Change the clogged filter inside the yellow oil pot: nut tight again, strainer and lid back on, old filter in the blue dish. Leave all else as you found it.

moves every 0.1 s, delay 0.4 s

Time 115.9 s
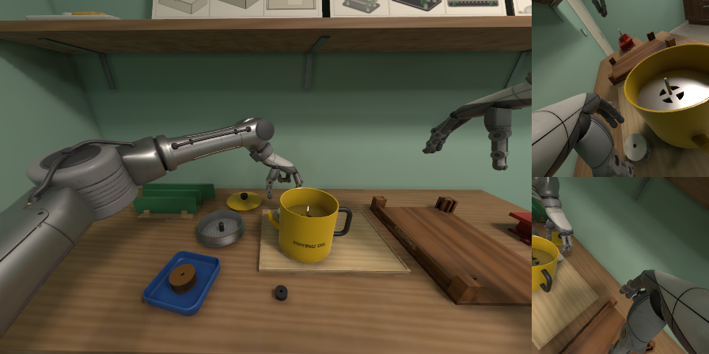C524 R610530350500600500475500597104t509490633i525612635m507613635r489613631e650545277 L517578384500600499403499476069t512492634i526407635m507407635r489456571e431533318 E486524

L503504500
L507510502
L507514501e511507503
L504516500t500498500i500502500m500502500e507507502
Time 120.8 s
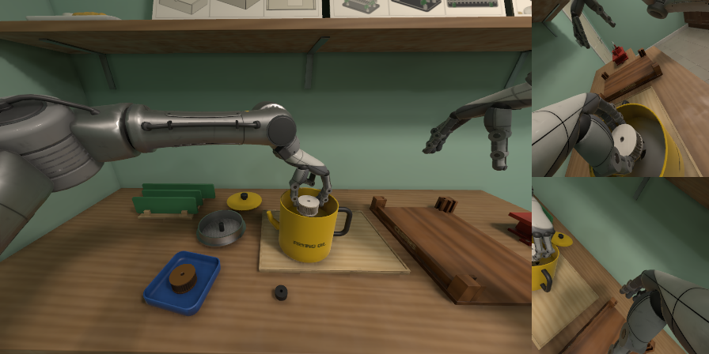C524 R611530350500600500475500597104t509490633i525612635m507613635r489613631e650545277 L531565355499600500403500475048t513483634i526418636m507419635r489454560e427515311 E486524

L499502498t500501500i500499500m500499500
hold
Li500499500m500499500
Lt500501500i500499500m500499500
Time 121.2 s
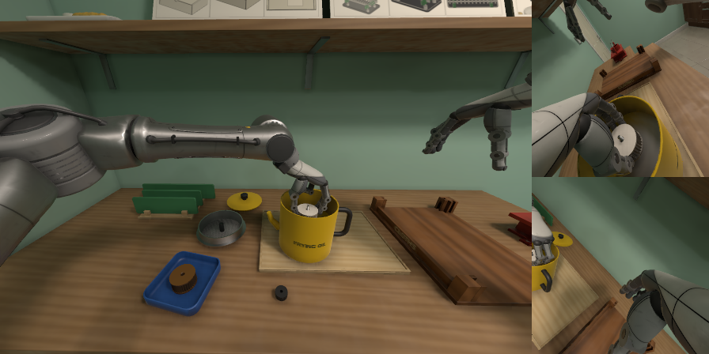C524 R611531350500600500475500597104t509490633i525612635m507613635r489613631e650545277 L531571355500600500403500475049t513483634i526418635m507419635r489454560e427518312 E486524

Lt500503500i500497500m500497500
Lt499506500i500493500m500493500r500501503
Lt499504500i499494500r500501506
Li499496500m500496500r500501506
L499497499r500501506
L499485498r500501505
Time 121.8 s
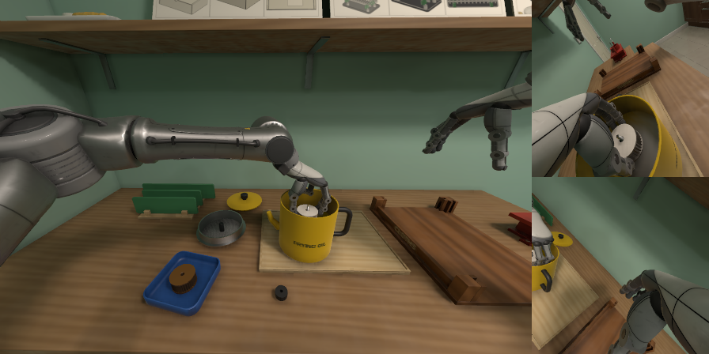C524 R611531350500600500475500597104t509490633i525612635m507613635r489613631e650545277 L531571355500600500403500475058t512487634i527413635m507414635r489454561e427518312 E486524

L499473498t500497500i500502500m500502500r500501504
L499467497t501494500i500505500m500505500
L497466494500501500500t501491500i500509500m500508500
L490470481500505500500t502490500i500510500m500510500e492487492
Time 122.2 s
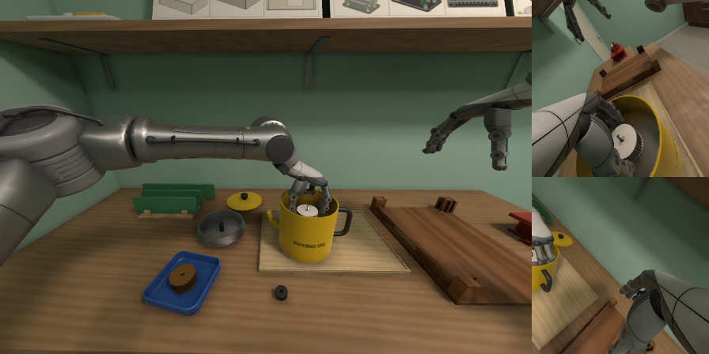C524 R611531350500600500475500597104t509490633i525612635m507613635r489613631e650545277 L531569355500600500403500475064t512490634i526409635m507410635r489456569e427517312 E486524

L482476467500508500500t500499500i500501500m500501500
L477485457500510500500t500493499i500503499m500503499r500500499
L475496452500512500500t500499500i500503500m500503500r500500501
L475510453499513500500t501496500i500504500r500500501e470507493
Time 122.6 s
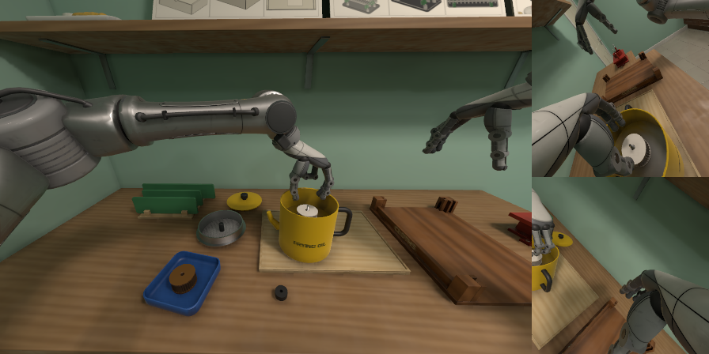C524 R611531350500600500475500597104t509490633i525612635m507613635r489613631e649545277 L529556352500600500402500478046t513481634i526418635m507418635r489456571e425512309 E486524

R500499499 L477522457499514500500t500498500i500501500m500501500e473513496
L481534463499515501500t501490498i499504499m500504499r500500497e478521501
L484543470499514501500t500499500i500501500m500501500r500500499e484528506
L488549478499513500500t500497500i500502500m500502500e489532509
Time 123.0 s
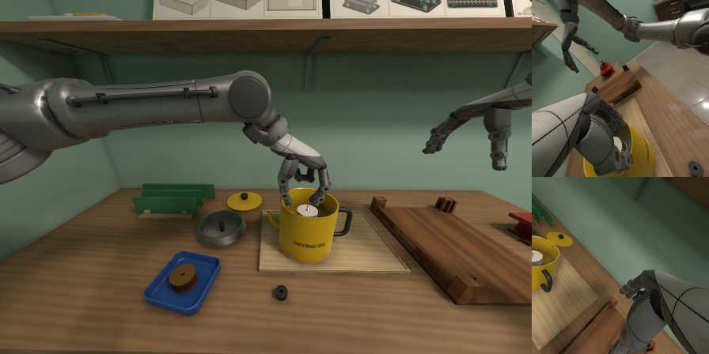C524 R611530350500600500475500597104t509490633i525612635m507613635r489613631e650545277 L519554333500600502400500495040t514477634i526422635m507422635r489456572e411511304 E486524

L492552484499513500500t499504501i500499501m500499501r500500502e494533511
L495549490499511500500r500500501
L498541494499508500500
L499524497
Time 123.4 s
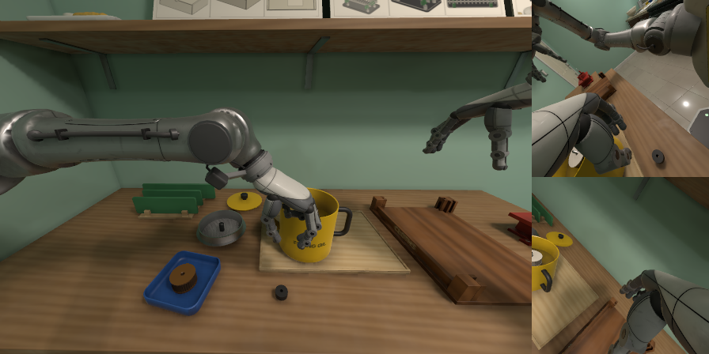C524 R611530350500600500475500597104t509490633i525612635m507613635r489613631e650545277 L513571320500600502401500515033t515473634i525424635m507424635r489456570e403521305 E486524

L499507498
hold
hold
L499506499
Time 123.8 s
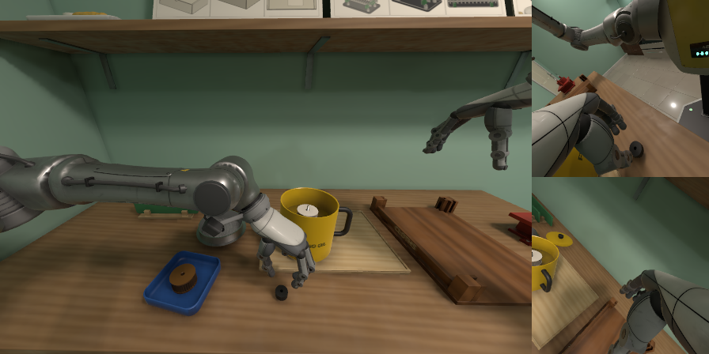C524 R611530350500600500475500597104t509490633i525612635m507613635r489613631e650545277 L512588318500600500404500527036t514475634i525423636m507423636r489456571e403532309 E486524

L499513499
L500516499
L500516499t500498500i500503500m500502500
L499516498t501495500i500506500m500506500e501506502
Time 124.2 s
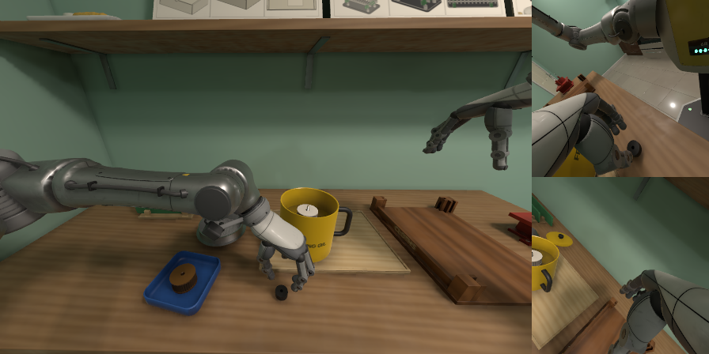C524 R611530350500600500475500597104t509490633i525612635m507613635r489613631e650545277 L511588318500600500404500527036t514475634i525423636m507423636r489456571e402532309 E486524

L499514498i500506500
L499507499t501496500i500506500m500506500
Lt501497501i500506500m500506500
Lt500501500i500506499m500506499
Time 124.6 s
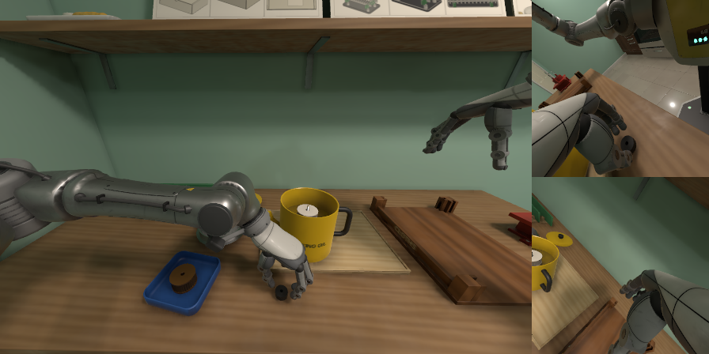C524 R611530350500600500475500597104t509490633i525612635m507613635r489613631e650545277 L511596318500600500404500527031t515473634i525426636m507426636r489456571e403536310 E486524

Lt500497499i500502499m500501499
L500500499t501490497i500503498m500502498r500500498
Lt502483496i499504499m500504498r500500497
Lt501485496i499506498m500506498r500500497
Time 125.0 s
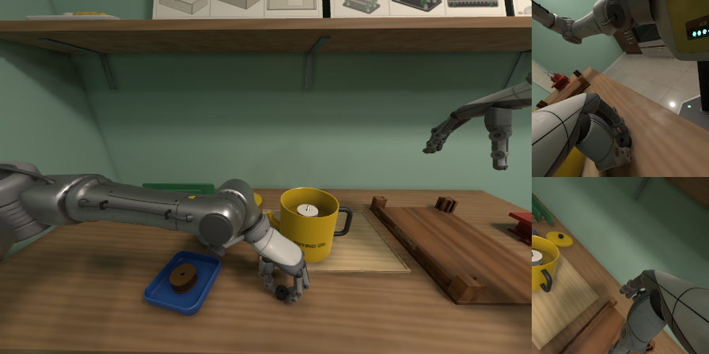C524 R611530350500600500475500597104t509490633i525612635m507613635r489613631e650545277 L511598318500600500404500527023t515472635i525433636m507432636r489456571e402537310 E486524

Lt501486497i499508498m500507498r500500497
L499497498t501487497r500500497
L499490498500497500500t501487497r500500497
L499480499500492500500t501486496r500500497
